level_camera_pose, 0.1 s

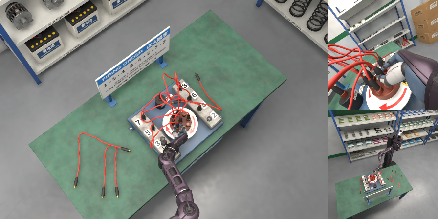R 83 1597 562, -18 34 92, 98 0 19, 2, tips 12 29 104, 13 50 105, 6 38 52, -9 36 47, -18 35 43. Base. Camera 1744, 1 93 38, 100 -1 0
R521899390482534592598500519002t500500500i500500500m500500500r500500500l500500500 B500500500

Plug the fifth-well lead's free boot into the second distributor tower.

R521900391482534592598500519000t505529486i506473486
